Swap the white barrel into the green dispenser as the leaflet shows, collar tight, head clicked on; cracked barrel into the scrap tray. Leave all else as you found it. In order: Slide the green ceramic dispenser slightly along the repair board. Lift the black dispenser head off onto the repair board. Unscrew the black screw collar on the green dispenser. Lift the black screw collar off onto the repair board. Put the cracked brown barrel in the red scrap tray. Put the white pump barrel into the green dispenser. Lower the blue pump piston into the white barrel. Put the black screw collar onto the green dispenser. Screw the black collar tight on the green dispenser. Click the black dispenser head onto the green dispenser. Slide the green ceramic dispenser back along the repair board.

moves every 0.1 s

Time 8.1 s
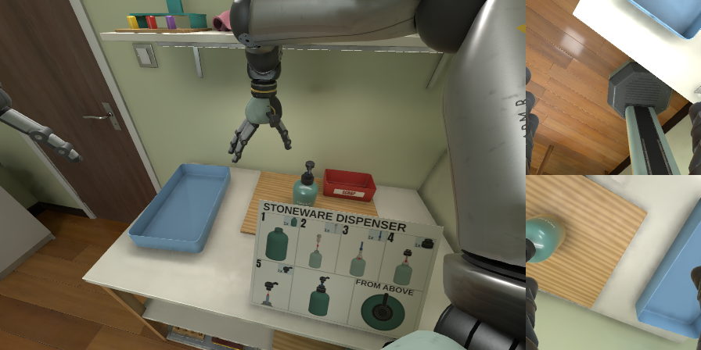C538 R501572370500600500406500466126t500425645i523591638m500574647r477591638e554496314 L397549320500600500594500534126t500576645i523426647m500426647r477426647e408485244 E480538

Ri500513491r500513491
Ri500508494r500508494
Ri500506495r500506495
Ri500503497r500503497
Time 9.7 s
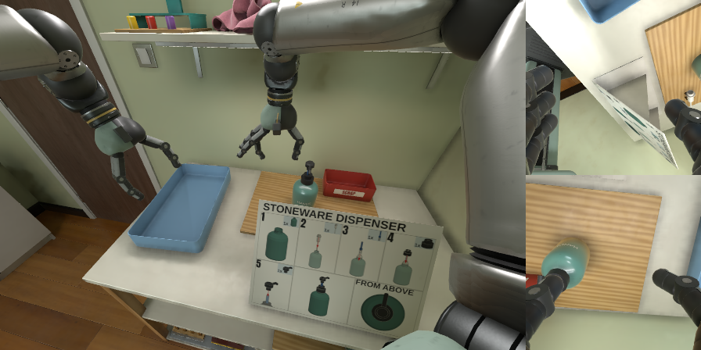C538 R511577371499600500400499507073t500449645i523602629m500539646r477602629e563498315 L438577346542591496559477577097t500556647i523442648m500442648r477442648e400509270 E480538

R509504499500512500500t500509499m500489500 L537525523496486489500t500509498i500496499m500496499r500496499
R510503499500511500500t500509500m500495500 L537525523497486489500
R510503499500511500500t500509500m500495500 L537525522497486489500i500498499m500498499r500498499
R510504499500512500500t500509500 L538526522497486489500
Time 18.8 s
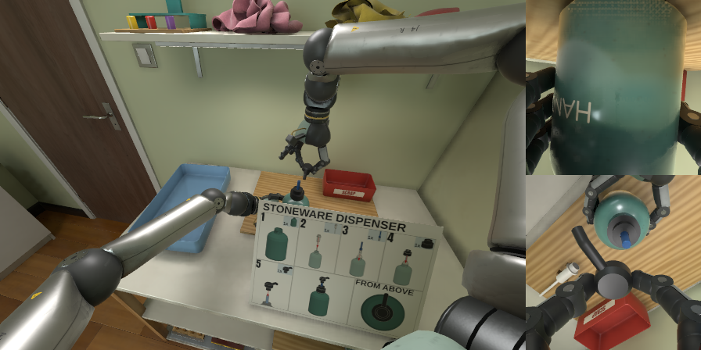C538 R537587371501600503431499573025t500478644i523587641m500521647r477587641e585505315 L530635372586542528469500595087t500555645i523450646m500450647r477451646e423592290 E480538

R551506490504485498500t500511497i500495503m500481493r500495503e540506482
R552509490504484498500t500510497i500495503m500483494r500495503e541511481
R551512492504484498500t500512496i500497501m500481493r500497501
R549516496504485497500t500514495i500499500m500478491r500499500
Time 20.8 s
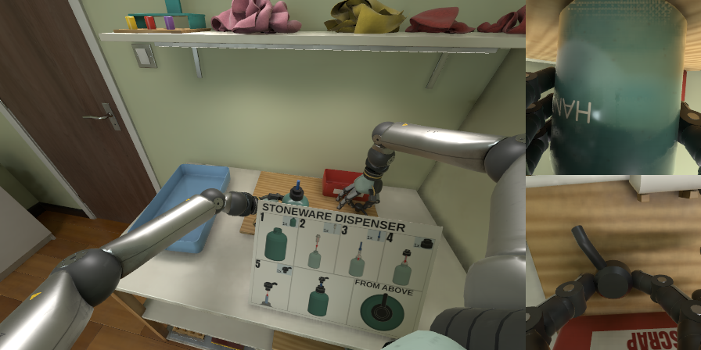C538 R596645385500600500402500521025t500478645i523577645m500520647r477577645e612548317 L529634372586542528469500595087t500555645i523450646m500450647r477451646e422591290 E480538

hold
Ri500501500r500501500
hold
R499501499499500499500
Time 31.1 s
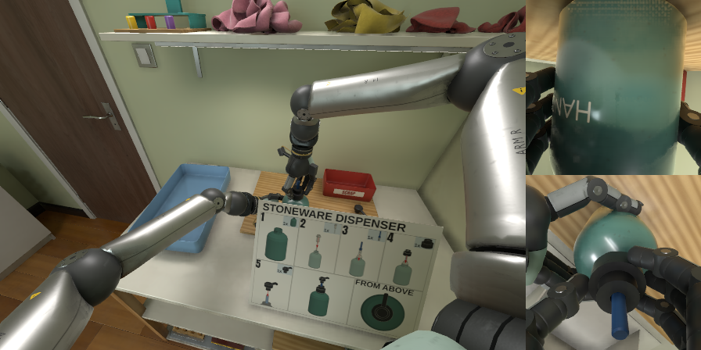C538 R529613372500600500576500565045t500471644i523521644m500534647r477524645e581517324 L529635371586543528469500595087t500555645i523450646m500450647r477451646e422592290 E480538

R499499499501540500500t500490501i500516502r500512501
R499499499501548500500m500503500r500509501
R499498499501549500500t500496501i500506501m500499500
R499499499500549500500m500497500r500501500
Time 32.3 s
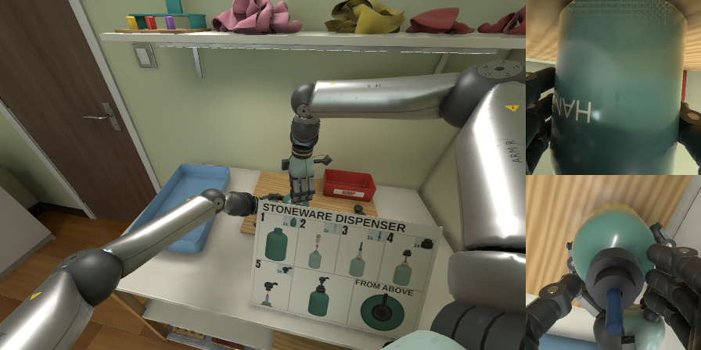C538 R529614372500600501512501401054t500463645i523535646m500535647r477535646e585525327 L529635372586543528469500595087t500555645i523450646m500450647r477451646e422592290 E480538

R500499498500550500500
R500499498501549500500e500503501
R500499499501550500500e497498500
R500498499500549500500
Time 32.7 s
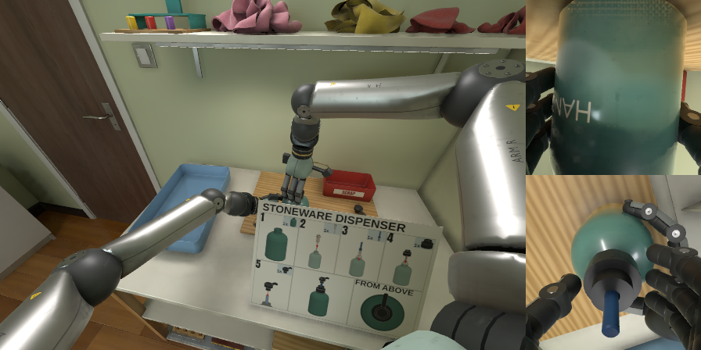C538 R529614372500600501441501420054t500463645i523535646m500535647r477535646e585524326 L529635371586543528469500595087t500555645i523450646m500450647r477451646e422592290 E480538

R499498498500549500500e498503502
R500500498500549500500e497500501
R500499498501549500500e497497500
R499499498501551500500
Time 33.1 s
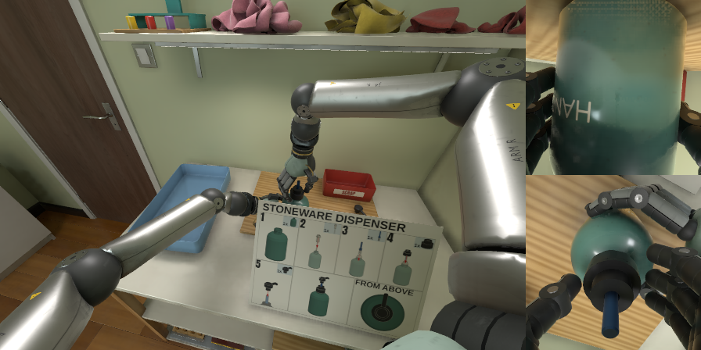C538 R529613372500600500402500481054t500463645i523535646m500535647r477535646e585524326 L529635371586543528469500595087t500555645i523450646m500450647r477451646e422592290 E480538

R499499498500547500500
R500499499500528500500
R500499499500510500500
hold
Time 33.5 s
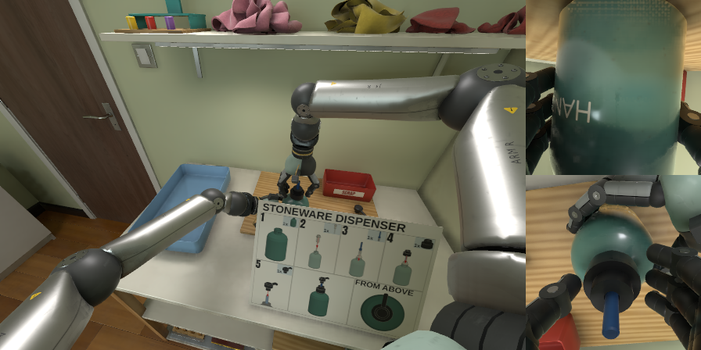C538 R529614372500600500403500526054t500463645i523535646m500535647r477535646e585526327 L529635371586543528469500595087t500555645i523450646m500450647r477451646e422592290 E480538

R499499498
Rt500502500i500499500m500498500r500498500
R499499498500498500500t500505500i500495500m500494500r500495500
R500499499500497500500t500509500i500492500m500491500r500492500
R500499499t500511500i500489500m500489500r500489500
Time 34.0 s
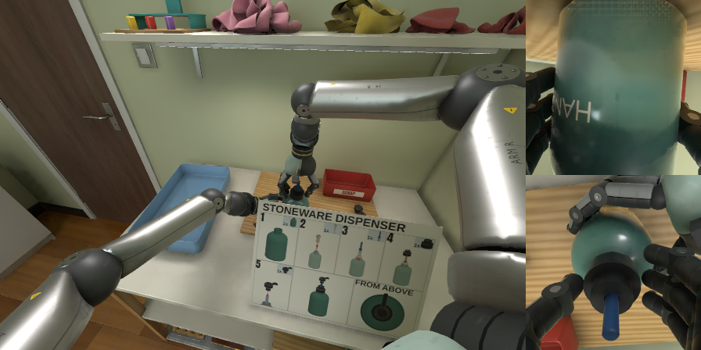C538 R529614372500600500403500524046t500467645i523532646m500531647r477531647e585526327 L529635371586543528469500595087t500555645i523450646m500450647r477451646e422592290 E480538

R499499499501496500500t500511500i500489500m500494500r500490500
R499498499500479500500t500500499i500495500m500499499r500495500e496494499
R499499499500460500500t500502499i500499500m500497499r500499500
R498499499500451500500t500513496i500497499m500491498r500496499
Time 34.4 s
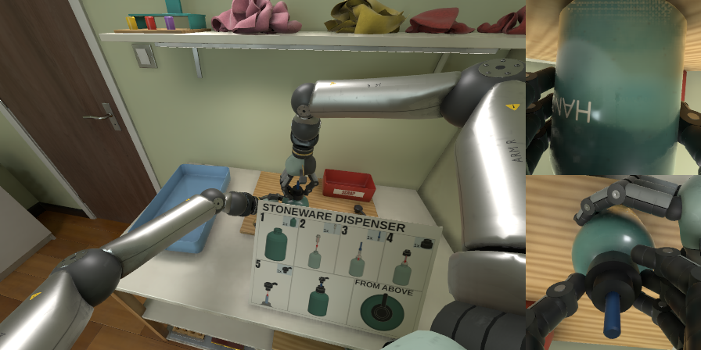C538 R529614372500600500400500493043t500469645i523523646m500529647r477523647e585524327 L529635372586543528469500595087t500555645i523450646m500450647r477451646e422592290 E480538

R499498499500450500500t500525492i500491497m500485497r500491497e494493499
R499498499500451500500t500533487i500486496m500481495r500486496
R498498499500451500500m500480494r500488496
R498498499500450500500m500477493r500488495e492491499
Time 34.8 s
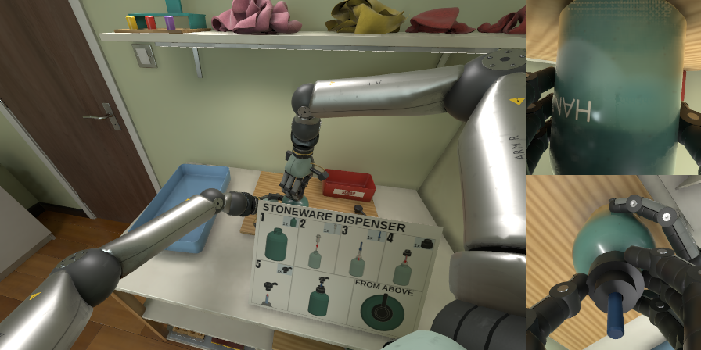C538 R529613372500600500425500434039t500472645i523518645m500529647r477520646e584521326 L529635372586543528469500595087t500555645i523450646m500450647r477451646e422592290 E480538

R498498498500450500500i500492497r500489496
R498498498500450500500t500529488m500478493e495497500
R498498498500451500500
R498498498500451500500
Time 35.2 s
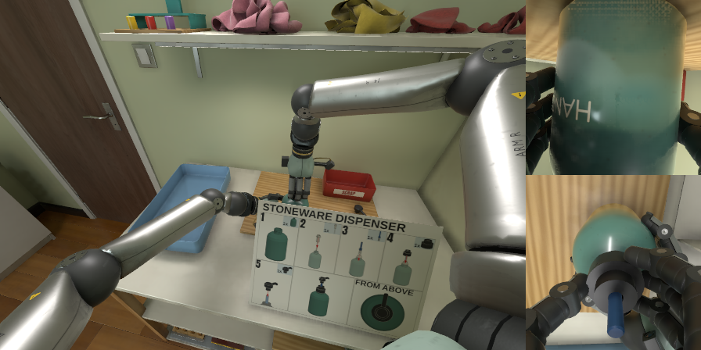C538 R529613372500600500499500400039t500473645i523518645m500529647r477519645e582518325 L529635371586542528469500595087t500555645i523450646m500450647r477451646e422592290 E480538

R498498498500449500500e498503503
R498498498500450500500
R499498498500450500500
R498498497500450500500e497501501
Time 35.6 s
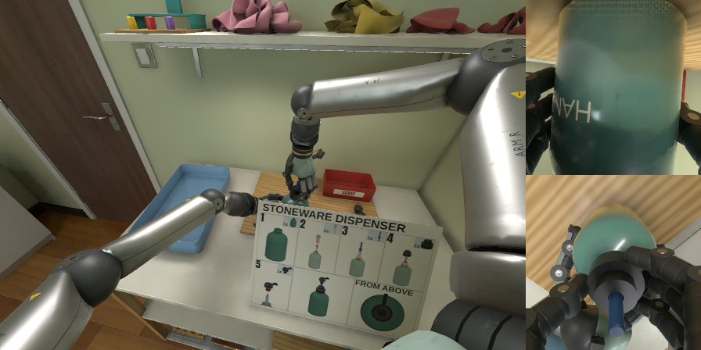C538 R529613372500600500561500421039t500473645i523518645m500529647r477519645e582518324 L529635371586543528469500595087t500555645i523450646m500450647r477451646e422592290 E480538

R498498497500450500500
R499498497500451500500e497500501
R499498497500451500500e499504503
R499498497499450500500
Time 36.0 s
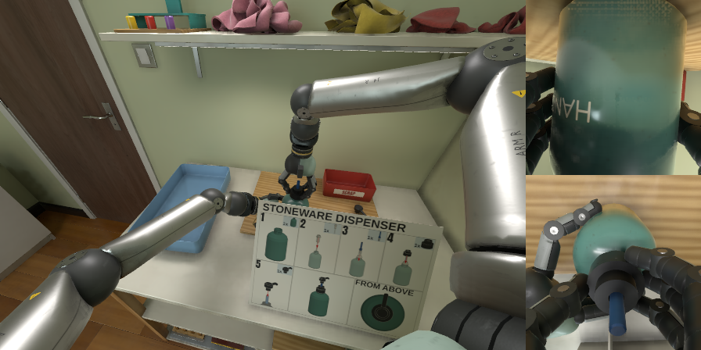C538 R529613372500600501600500493039t500473644i523518645m500530647r477519645e582518325 L529635371586543528469500595087t500555645i523450646m500450647r477451646e422592290 E480538

R499498498499450500500e498501501
R499498497500450500500
R500498497500453500500i500491497m500476493r500488496
R500498498500470500500
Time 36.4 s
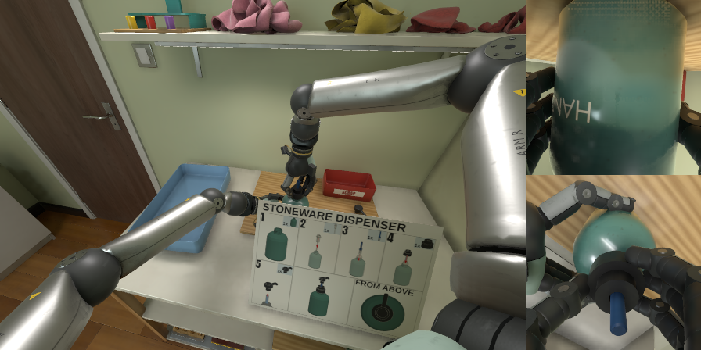C538 R529613372501600501579499562039t500473644i523518645m500530647r477520645e582517324 L529635371586543528469500595087t500555645i523450646m500450647r477451646e422592290 E480538

hold
hold
hold
R499498498500501500500t500515495i500495498m500488497r500494498
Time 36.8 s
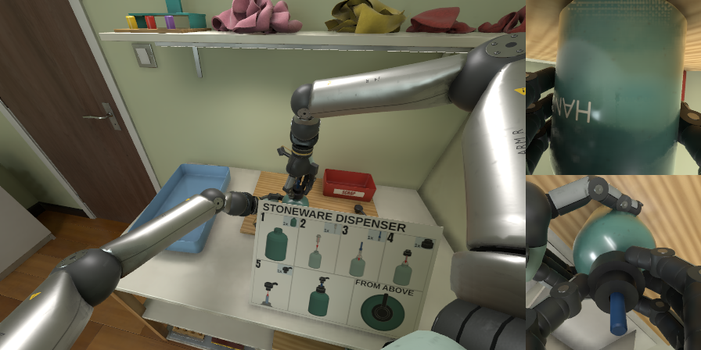C538 R529613372500600501573499568039t500473644i523518645m500530647r477520645e582517324 L529635371586543528469500595087t500555645i523450646m500450647r477451646e422592290 E480538

R499498498500503500500t500501500i500499500m500499500r500499500
Rt500499500i500501500m500501500r500501500
hold
Rt500499500i500501500m500501500r500500499
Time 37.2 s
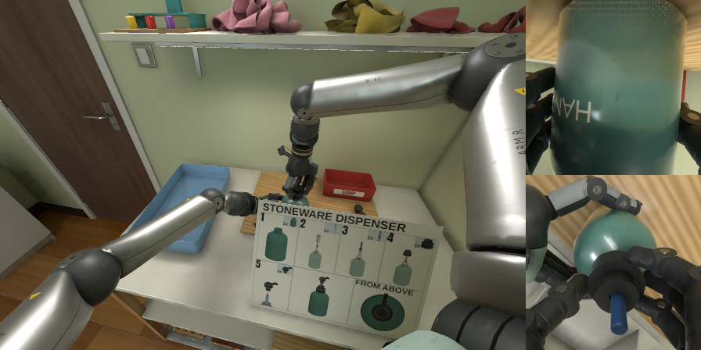C538 R529613372500600501575499567043t500471645i523520645m500532647r477522646e582517324 L529635371586543528469500595087t500555645i523450646m500450647r477451646e422592290 E480538

R499499499500504500500i500501500r500501500
R499499499500521500500t500495500i500506500m500504500r500505500
R500499499500539500500t500491500i500515501m500508499r500513500
R500499499500548500500t500492500i500518501m500506499r500515500
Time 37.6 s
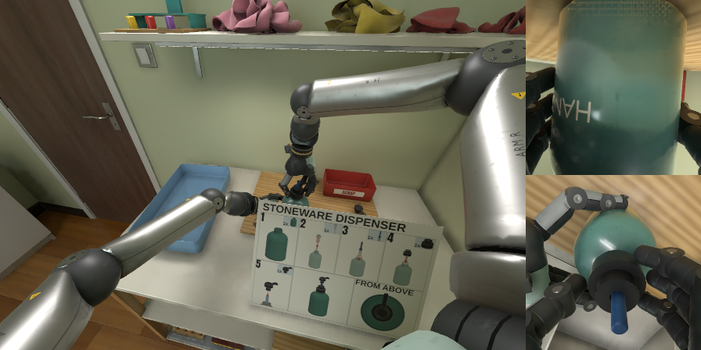C538 R529613372500600500591500541050t500468645i523526646m500536647r477527646e582519325 L529635371586543528469500595087t500555645i523450646m500450647r477451646e422592290 E480538

R499498499501549500500t500496500i500511501m500502499r500509500
R500499499501549500500i500503500m500498499r500503500
R500499499501550500500i500499500m500497500
R499499499500550500500m500497500
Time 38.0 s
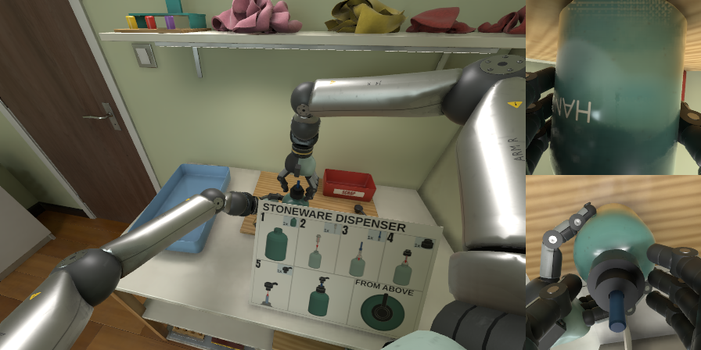C538 R529613372500600501591500459055t500464645i523535646m500537646r477536646e584523326 L529635371586543528469500595087t500555645i523450646m500450647r477451646e422592290 E480538

R499499499500549500500e498504503
R500499499500550500500e496497500
R500498498501549500500
R500499498501550500500e498502502
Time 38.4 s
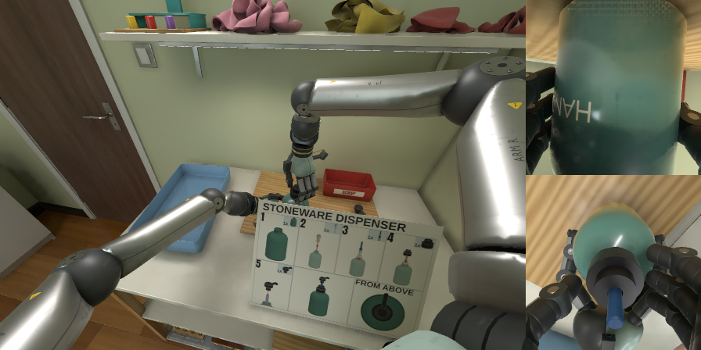C538 R529612372500600501538501408054t500464645i523535646m500535646r477536646e585523326 L529635372586543528469500595087t500555645i523450646m500450647r477451646e422592290 E480538

R501500499500550500500e496498501
R500499499500549500500
R499499498500550500500
R500499498500549500500e496498501
